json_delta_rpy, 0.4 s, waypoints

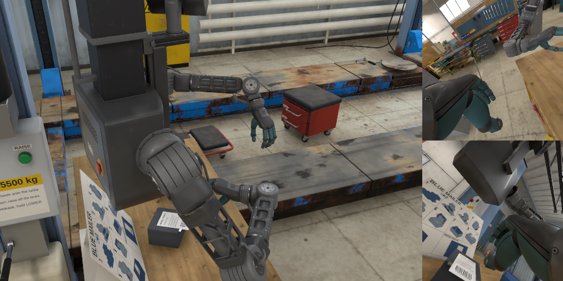R 244 13 989, -61 50 -62, -48 39 79, 32, tips 15 23 124, 21 71 125, 4 71 126, -12 72 122. L 576 165 1050, -9 -1 -100, -12 99 0, 43, tips 15 -18 124, 21 -76 126, 4 -76 126, -13 -77 122. Base. Camera -262 -973 1879, 41 76 -51, 88 -48 1

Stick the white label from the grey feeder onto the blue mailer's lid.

{"right": {"position": {"x": -8.5, "y": -8.4, "z": -81.9}, "rotation": {"roll": 0.0, "pitch": 0.0, "yaw": -0.5}, "grip": 0.33, "thumb": {"thumb_x": 0.2, "thumb_y": 0.2, "thumb_z": 0.1}, "index": {"index_x": 0.0, "index_y": -0.1, "index_z": -0.6}, "middle": {"middle_x": 0.0, "middle_y": -0.1, "middle_z": 0.0}}, "left": {"position": {"x": -0.5, "y": -0.5, "z": -0.3}, "thumb": {"thumb_x": 0.0, "thumb_y": 0.0, "thumb_z": 0.6}, "index": {"index_x": 0.0, "index_y": -0.2, "index_z": 0.0}, "middle": {"middle_x": 0.0, "middle_y": -0.1, "middle_z": 0.0}, "ring": {"ring_x": 0.0, "ring_y": 0.7, "ring_z": 0.0}}}
